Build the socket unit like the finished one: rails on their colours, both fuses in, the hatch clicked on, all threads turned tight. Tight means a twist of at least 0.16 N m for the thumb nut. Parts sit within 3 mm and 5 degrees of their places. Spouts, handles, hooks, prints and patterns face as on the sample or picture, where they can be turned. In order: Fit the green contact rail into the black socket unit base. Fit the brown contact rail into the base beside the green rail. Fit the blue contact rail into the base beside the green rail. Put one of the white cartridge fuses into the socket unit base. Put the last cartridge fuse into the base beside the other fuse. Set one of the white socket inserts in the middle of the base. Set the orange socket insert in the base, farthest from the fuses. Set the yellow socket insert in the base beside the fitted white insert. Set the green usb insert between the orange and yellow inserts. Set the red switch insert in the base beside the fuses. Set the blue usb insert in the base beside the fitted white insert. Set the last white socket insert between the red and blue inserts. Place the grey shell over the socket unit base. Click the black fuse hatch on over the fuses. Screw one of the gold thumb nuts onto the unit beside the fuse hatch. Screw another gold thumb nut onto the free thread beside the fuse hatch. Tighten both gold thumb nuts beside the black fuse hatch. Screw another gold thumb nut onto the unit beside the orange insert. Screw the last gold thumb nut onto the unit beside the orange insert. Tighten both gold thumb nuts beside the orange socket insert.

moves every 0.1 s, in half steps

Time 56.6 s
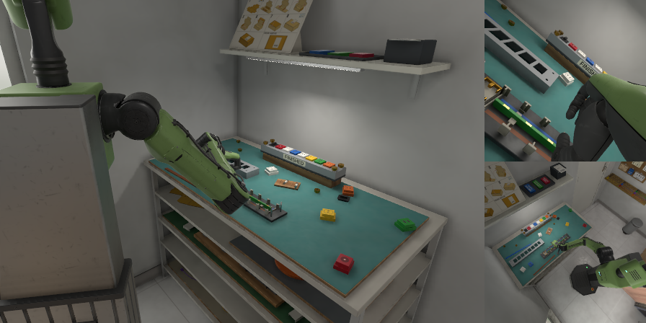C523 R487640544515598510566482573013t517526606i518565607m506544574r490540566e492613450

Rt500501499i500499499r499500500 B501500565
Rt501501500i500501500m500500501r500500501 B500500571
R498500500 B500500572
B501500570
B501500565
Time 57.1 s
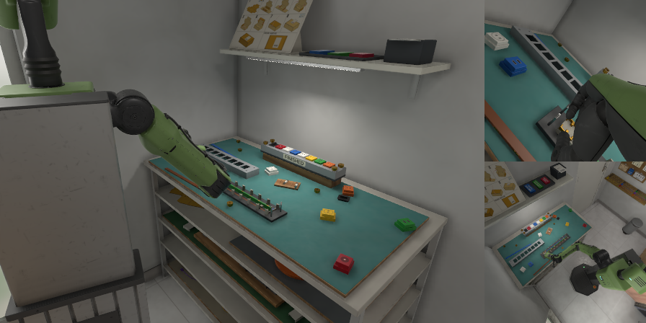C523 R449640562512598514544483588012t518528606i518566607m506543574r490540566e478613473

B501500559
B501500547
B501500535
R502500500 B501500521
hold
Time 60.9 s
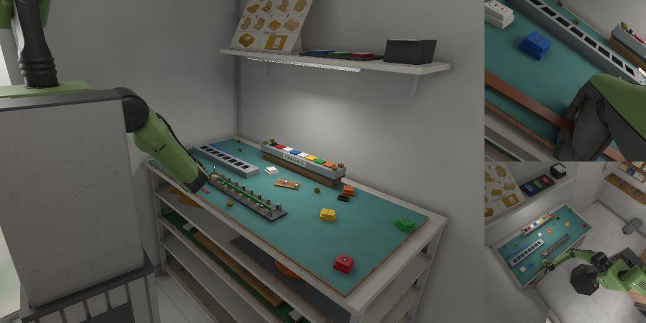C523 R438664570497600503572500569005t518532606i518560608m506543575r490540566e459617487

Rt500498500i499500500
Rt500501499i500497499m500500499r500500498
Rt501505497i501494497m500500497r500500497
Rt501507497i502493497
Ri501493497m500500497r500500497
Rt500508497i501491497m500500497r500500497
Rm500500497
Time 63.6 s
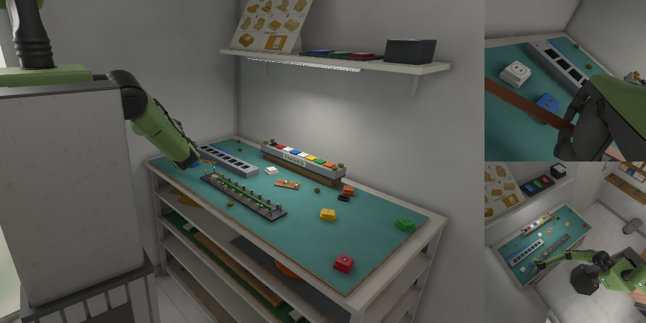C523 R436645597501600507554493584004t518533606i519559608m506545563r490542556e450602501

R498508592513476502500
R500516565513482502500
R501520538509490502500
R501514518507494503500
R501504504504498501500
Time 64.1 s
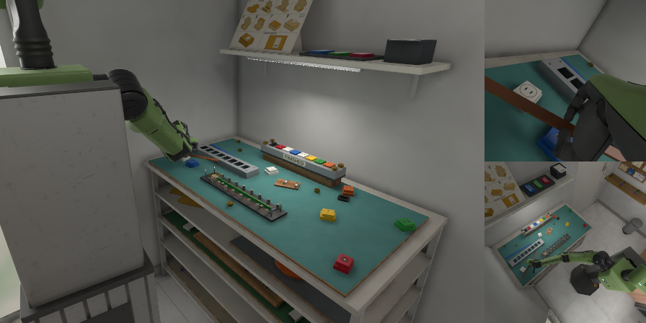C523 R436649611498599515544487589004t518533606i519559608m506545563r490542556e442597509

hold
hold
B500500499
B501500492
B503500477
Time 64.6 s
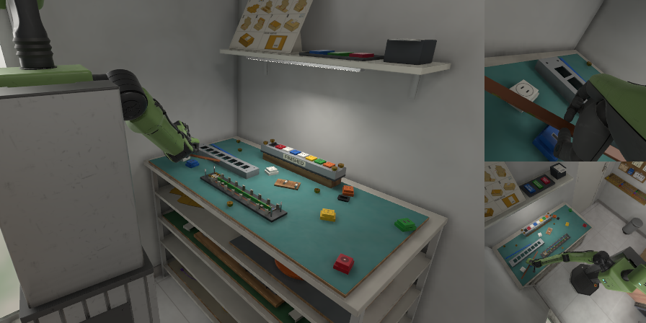C523 R439649610499599515546487588004t518533606i519559608m506545563r490542556e443597509

R502500500 B505500461
B506500448
R504502499 B507500439
R502500500 B508499432
B508499430
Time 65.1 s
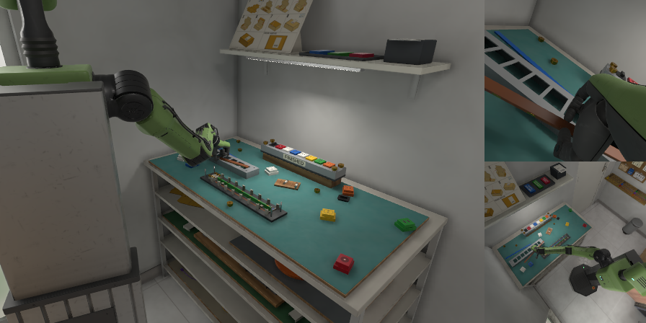C523 R481649599502599515564487576004t518533606i519559608m506545563r490542556e461597500

B507499434
B507499441
B506500450
B504500463
R498498500 B502500479
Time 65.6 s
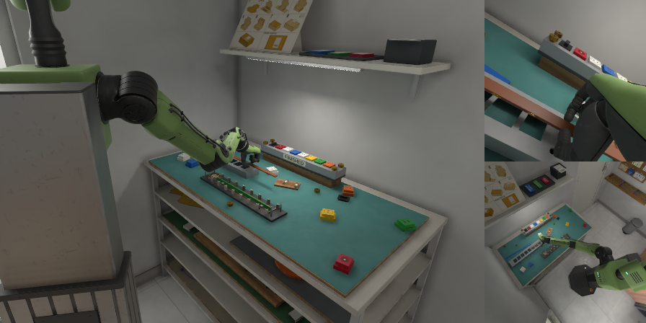C523 R514649583505599514577487562004t518533606i519559608m506545563r490542556e476597489

hold
R496498501
hold
hold
hold
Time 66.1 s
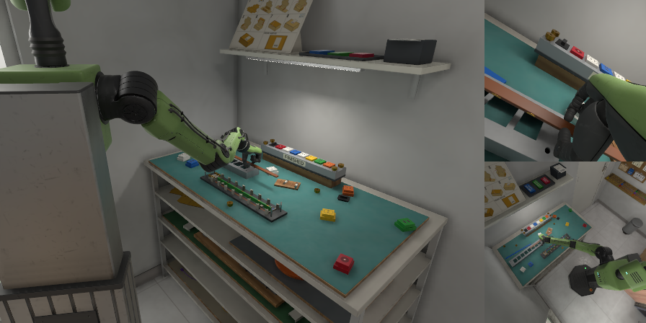C523 R514649583505599514577487562004t518533606i519559608m506545563r490542556e477597488

R500510500498502502500
R500520498
R500526500498500502500
R500526500498500502500
R500516500
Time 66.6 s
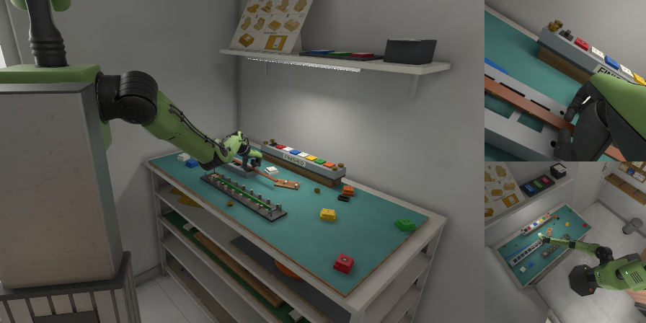C523 R514654583502599513578490562004t518533606i519559608m506545563r490542556e475597490

hold
hold
hold
Rt501504498i501496498
Rt499500500i500499500
Rt500498500i500502500
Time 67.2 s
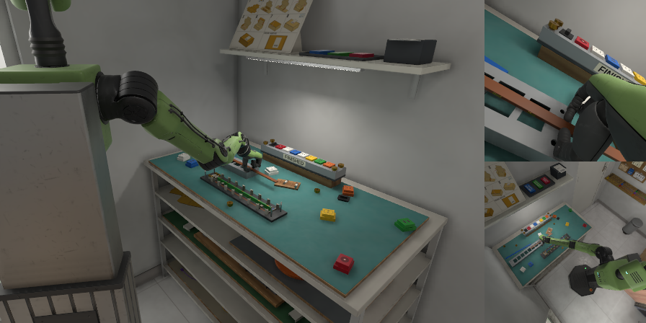C523 R514655583502599513578490562005t518533607i519559608m506545563r490542556e475597490

Rt500496501i500503500
Rt500495500i499504499
Rt500493500i499509500m500499504r500499504
Rm500500506r500498506
Rt499497500i499505500m500500506r500498506
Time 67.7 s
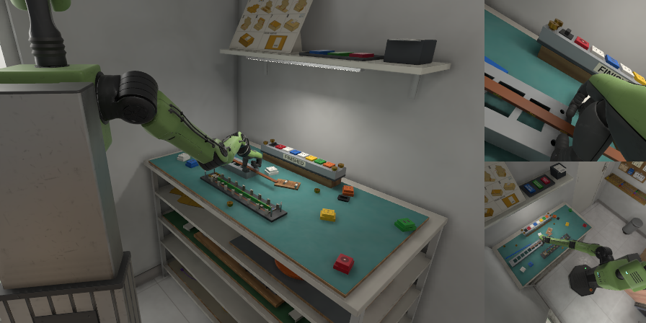C523 R514655583502599513578490562017t518524607i518569608m506544568r490541561e475597490

Rm500500506r500499505
R498500500m500499505r500500504
hold
Rm500500502
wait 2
R500488500500500498500
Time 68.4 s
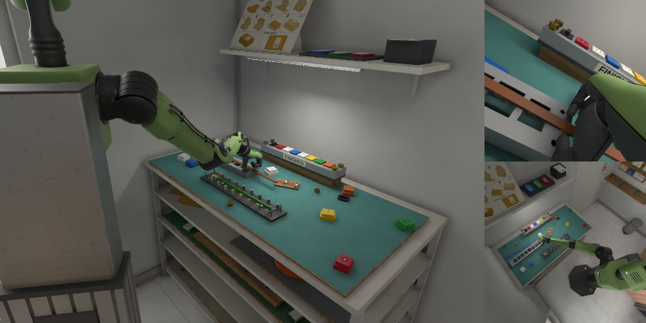C523 R514655583502599513578490562017t517524607i517569608m506544574r490540566e475597490

R500474500
R500470500500502498500
R498474500500502498500
R498484500
hold
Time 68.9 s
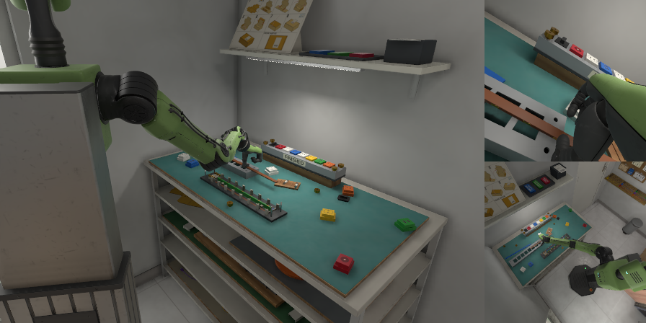C523 R514648583504599513578489561017t517524607i517569608m506544574r490540566e477597489

R500500500
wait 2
Rt501498504i500504506m500500505
Rt501489513i500515515m499505523
Rt500476517i503527516m498528544
Rt499469512i506529509m497552543
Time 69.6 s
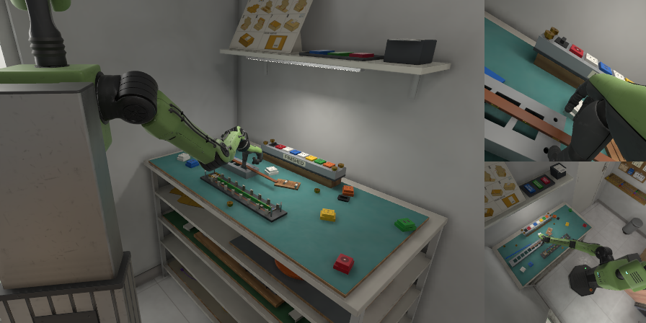C523 R514648583504599513578489561053t517507623i518592625m504557610r490540566e477597489

Rt499476504i505517503m499549527
Rt498488499i504506500m503537507
Rt499495498i502503499m503518500
hold
hold
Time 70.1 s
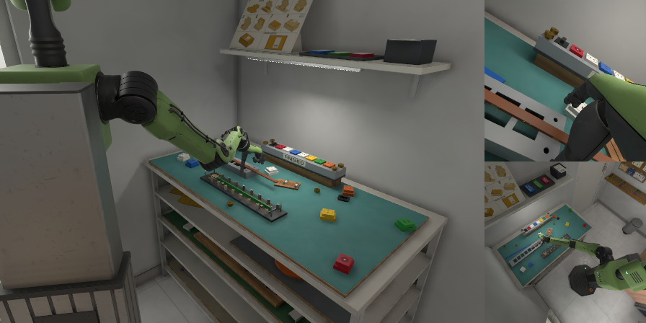C523 R514648583504599513578489561096t516488623i523603625m506606625r490540566e477597489

hold
hold
R500474498500500498500t499512502i500496500m500495500
R497448496501502496500t499519502i500489500m500488500
R494430487511508496500m500488500
R487424476520510498500t500513500m500488500
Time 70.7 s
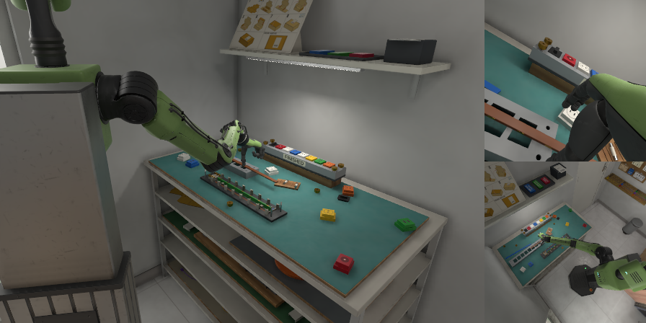C523 R513639582507598516580485558075t515504625i523592626m506596625r490540566e480597485

R480418467526510497500t500512500i501493499m500488500
R477416462530506497500t500513500i500489500m500488500
R477416462532500496500t500511500i500488500m500488500
R477420462531494494500t500503500i500488500m500488500
R477428466529486493500t500502500i500495500m500495500
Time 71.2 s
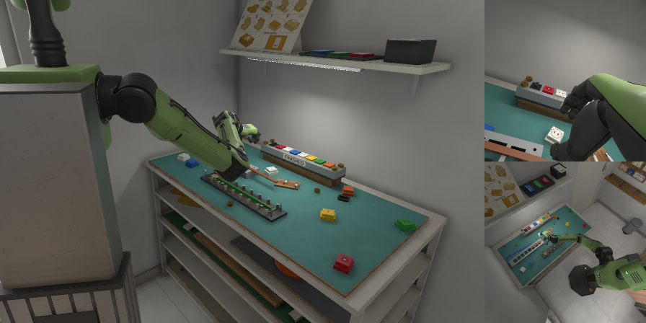C523 R508616572511590542580467549044t515519624i524578625m506578625r490540566e494595467

R480438469527480491500t500502500i500495500m500495500
R485446472520474488500t500501500i500499500m500499500
R485452476512470488500t501507499i500496499m500496499r500500499
R486460480503470485500t500502500i500498500m500499500r500500501
R487466484494472481500t501508498i500495499m500496499r500500499
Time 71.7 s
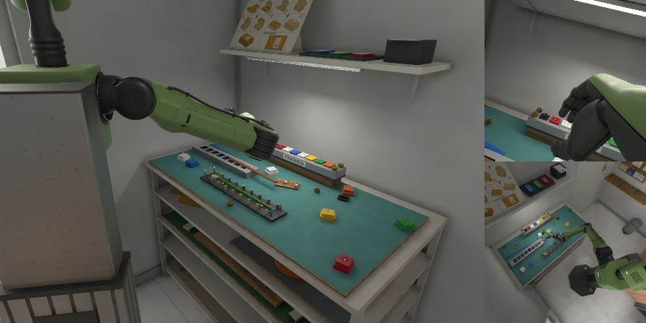C523 R504600566509581558562450560034t515524624i524572625m506572625r490540565e514569454

R487472486489480476500t500498500i500500501m500500501r500500501
R486472488487488474500i500501500e513362538
R485468486491498475500e500372545
R483466485496506478500e485376560
R483464483502512477500e470386569
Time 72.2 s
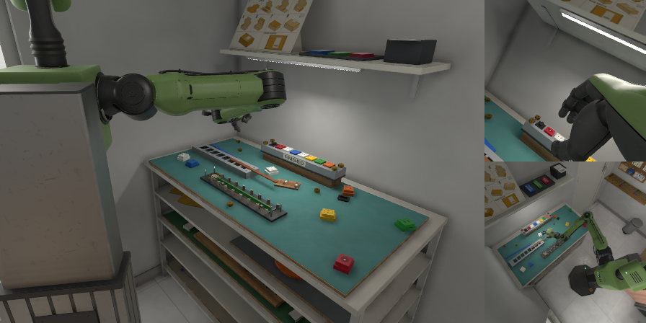C523 R501591562523582553545443569035t515522624i524572625m506572626r490540566e517534464

R480460479508516476500e460402572
R482462477512516479500e459432564
R486472478514514485500e466456547
R493482483510508490500
R499492492505504495500
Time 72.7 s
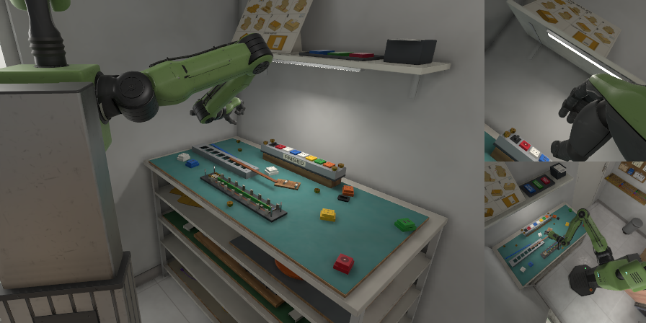C523 R497582557542571556542430557036t515522624i524573625m506572626r490540566e507516479

hold
hold
hold
B502500501
B511500503
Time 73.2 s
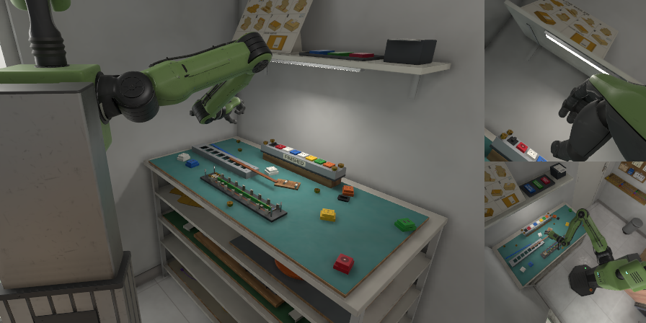C523 R497582557542570557542429556036t515522624i524573625m506572626r490540566e507516480

B525500506
B539500510
B549501514
B556501516
B559501514
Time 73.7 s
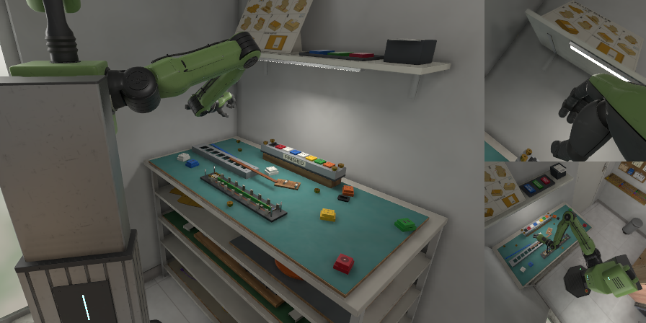C523 R486582587540571559540429558036t515522624i524573625m506572626r490540566e501516506

B558501513
B553501513
B545500511
B533500508
B519500506
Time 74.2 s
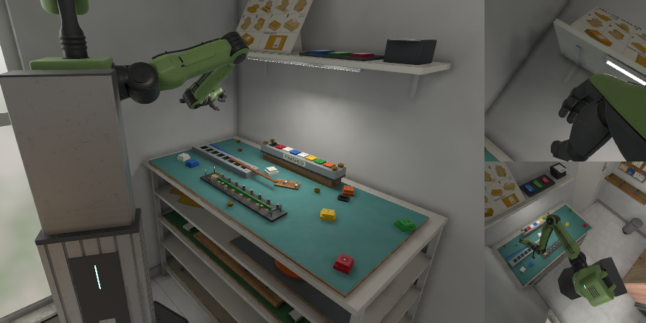C523 R475583615538571560537429560036t515522624i524573625m506572626r490540566e492516537

B506500500
B500500486
B499500469
R502500498 B500500452
B500500441
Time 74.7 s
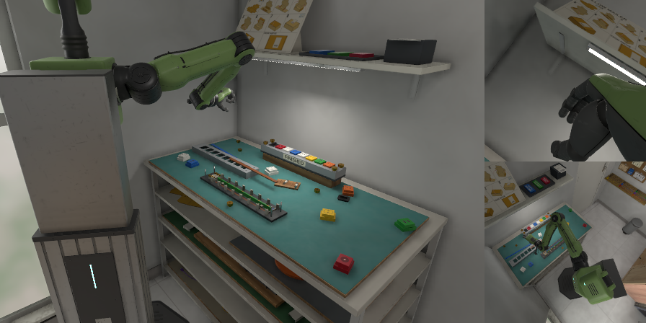C523 R490582604544571556543429556036t515522624i524573625m506572626r490540566e497516530

R502500500500500500500 B500500436
B500500438
B500500444
B500500456
B500500472
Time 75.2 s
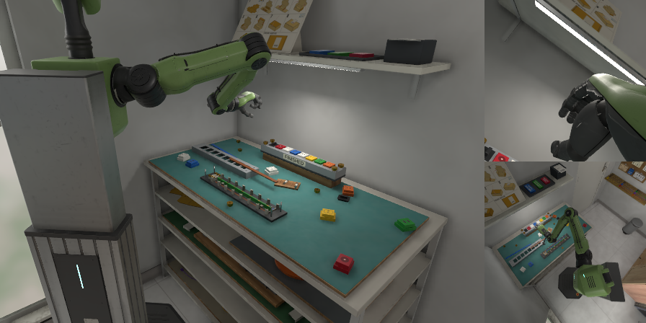C523 R516582580554571546554429545036t515522624i524573625m506572626r490540566e509516504

R497500505
hold
hold
hold
hold
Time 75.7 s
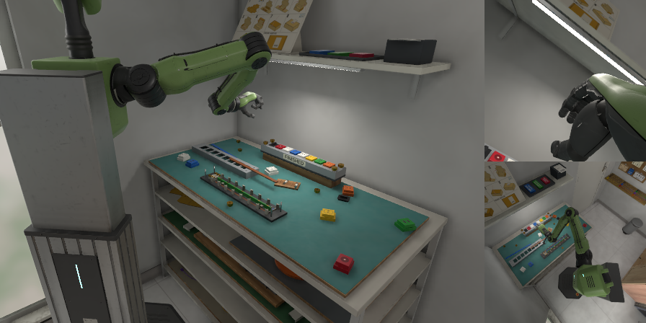C523 R517582579554571545554429545036t515522624i524573625m506572626r490540566e509516502

hold
R500502500
R498508500e500510500
R498518500e500520500
R500528500e500530498
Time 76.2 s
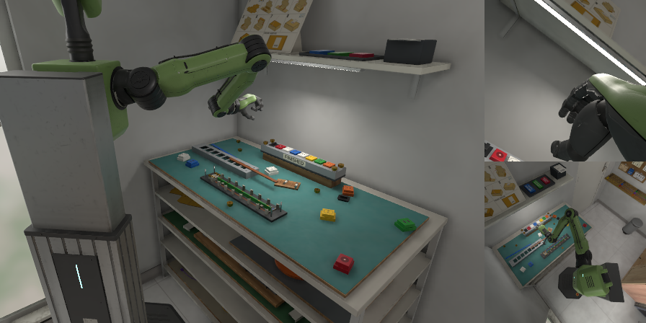C523 R516585579554571545554429545036t515522624i524573625m506572626r490540566e509518502

R500536500e500536498
R500542500e498540502
R500550500e496538513
R500548500e496538513
R498542502e499538504
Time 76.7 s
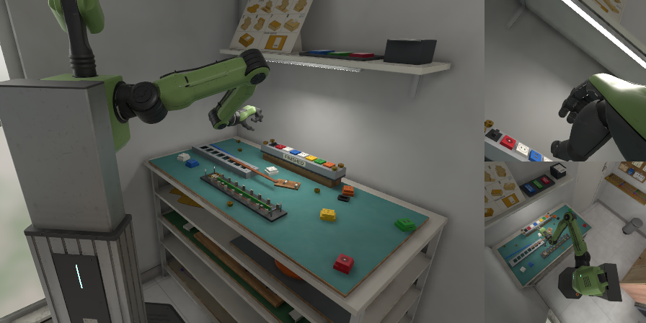C523 R517596579554571545554429545036t515522624i524573625m506572626r490540566e508528505

R500538500e502540498
R500538498e502540498
R500538500e502540498
R500540500e500540500
R500538500e500540498
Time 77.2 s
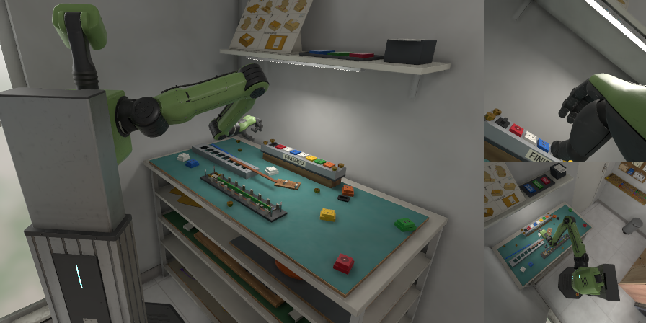C523 R517608579554571545554429545036t515522624i524573625m506572626r490540566e508539504

R498540500e500538502
R498540500e500540500
R500540500e500542500
R500540500e502542498
R500540500e500542500
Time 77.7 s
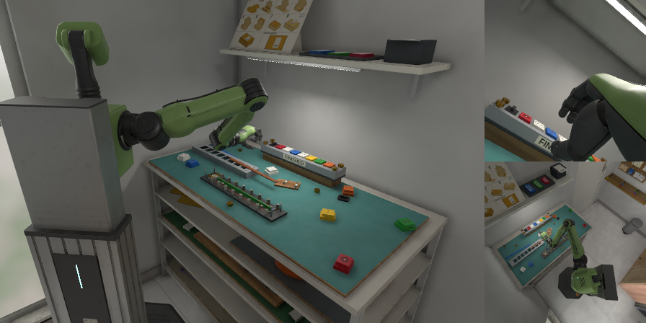C523 R517619579554571545554429545036t515522624i524573625m506572626r490540566e508550505

R500538500e502542498
R500540500e500540498
R500540500e500540500
R498538500e500540498
R498540500e500540500
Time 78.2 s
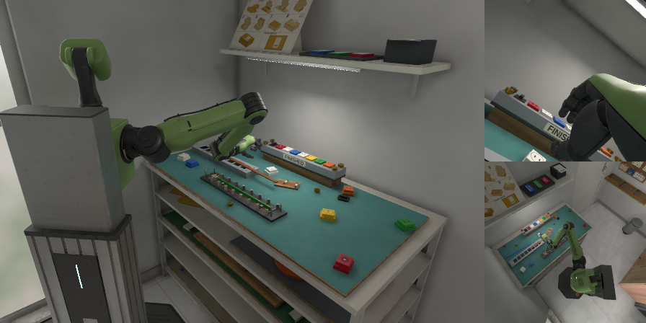C523 R517629579554571545554429545036t515522624i524573625m506572626r490540566e508561504

R500542500e500542500
R500540500e500542500
R500540500e500540500
R500538500e500540498
R500538500e500540498
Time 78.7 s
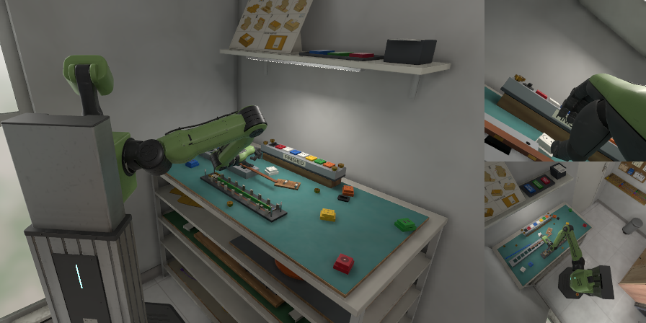C523 R517642579555571545554429545036t515522624i524573625m506572626r490540566e508573504

R498534500e503540493
R498528500e505544483
R500518500e506532487
Re501512496
R498502500
